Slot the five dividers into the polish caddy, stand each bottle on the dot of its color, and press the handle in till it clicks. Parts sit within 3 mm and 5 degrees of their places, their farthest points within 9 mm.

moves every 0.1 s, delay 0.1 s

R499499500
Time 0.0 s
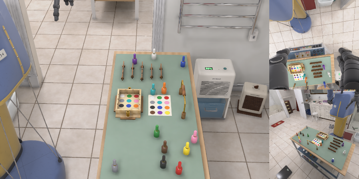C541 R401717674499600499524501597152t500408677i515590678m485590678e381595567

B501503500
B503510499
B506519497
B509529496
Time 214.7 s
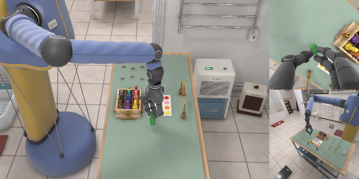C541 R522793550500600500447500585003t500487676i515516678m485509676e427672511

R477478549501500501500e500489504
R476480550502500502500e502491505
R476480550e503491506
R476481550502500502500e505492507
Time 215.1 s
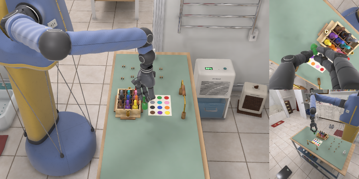C541 R513784570499600501447499585003t500487676i515516678m485509676e427666513

R476483550e507492508
R476485551502500502500e509493509
R475490552e511496510
R476498551502500502500e514500511
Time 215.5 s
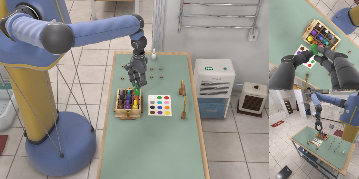C541 R504779588498600502448497585003t500487676i515516678m485509676e429663516

R477508549
R482521539
R487532527501500502500
R493530515
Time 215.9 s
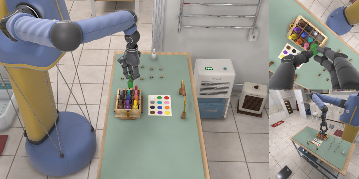C541 R495785606496600503447496585003t500487676i515516678m485509676e436664521

R497521507t500506498i500490496
R498509503
R498502501
hold
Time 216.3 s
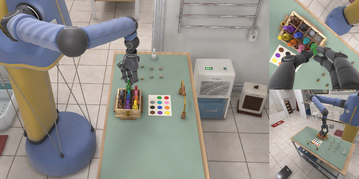C541 R494793608495600504448494585003t500487676i515516678m485509676e440670522

hold
R500503501500500499500e499502498
R501508501e501505499
R500512501e502508498
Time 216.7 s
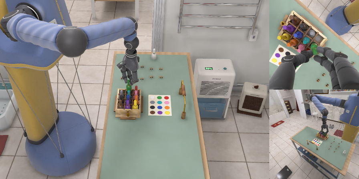C541 R494794608496600504448495585003t500487676i515516678m485509676e440670522

R500514501
R500515501
R499515502
R499512502
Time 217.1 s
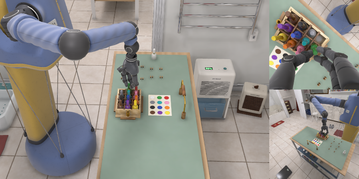C541 R495801608495600504447494585003t500487676i515516678m485509676e442674522

R500508501
hold
R499500501
hold
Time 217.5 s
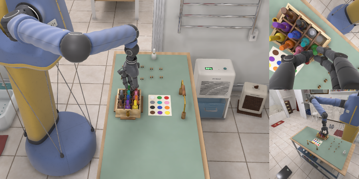C541 R495804608496600504447495585003t500487676i515516678m485509676e443677522

hold
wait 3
Rt500503499i500495498
Rt500501500i500499500
Rt500498500i500501500m500502500
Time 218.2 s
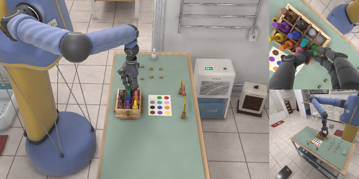C541 R495804608496600504448495585003t500487676i515517678m485509676e443677522

Rt500497500i500502500m500503500
Rt500496500i500504500m500505501
Rt500490500i500508500m500509501
Ri500506500m500509502
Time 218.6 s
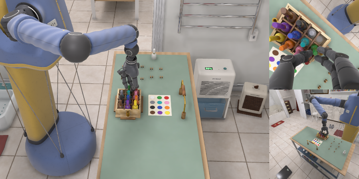C541 R495804608496600504448495585014t500482676i515521678m485514676e443677522

Ri500502499m500508501
Rm500505501
Ri500499500m500503501
hold
hold
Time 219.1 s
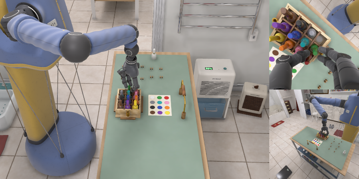C541 R495804608496600504448495585025t500476676i515523678m485522678e443677522

R499494501m500501500
R499487501
R502477508
R506469519e505481512
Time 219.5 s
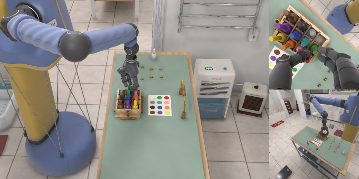C541 R495799609496600504448495585025t500475676i515523678m485523678e443674522

R512468532499500499500e515479523
R517476544e525485531
R520485552e533492539
R521492554e534496541
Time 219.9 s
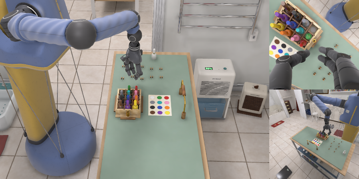C541 R502789625497600503448496585025t500475676i515523678m485523678e452667536

R521496554500500499500e533500543
R520498554e532503544
R520500555499500499500e532504546
R521500555e530505547
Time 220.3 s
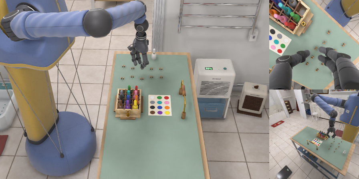C541 R510789644497600502448497585025t500475676i515523678m485523678e463666550

R521501555500500498500e527505548
R521502554500500498500
R520502554
R520502555500500499500
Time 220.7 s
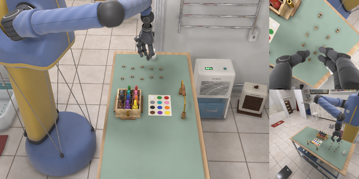C541 R519790667498600501448498585025t500475676i515523678m485524678e475667571

R521502555500500498500e519507554
R521504555499500498500e516506555
R520506553e514508554
R519509551
